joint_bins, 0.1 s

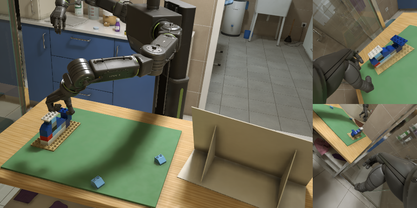R joints 108 77 -90 120 108 -66 -9, 439 -241 267, 0 0 -100, 61 79 0, 53, tips 13 6 104, 20 72 106, 6 72 105, -8 34 55, -18 33 50. L joints 87 50 -82 44 114 -74 -56, 625 409 168, -6 0 -100, -69 73 4, 26, tips 13 -12 91, 13 -66 91, 5 -37 62, -9 -34 54, -18 -33 48. Torso joints 704. Base. Camera 863 1365 742, -48 -74 -47, -86 50 9

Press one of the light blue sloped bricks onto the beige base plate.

128 128 128 128 128 128 128 168 128 128 128 128 128 128 128 128 128 128 128 128 128 128 128 128 127 129 122 129 126 124 84 128 128 128 128 128 128 128 128 128 128 128 128 129 128 129 128 128 128 128
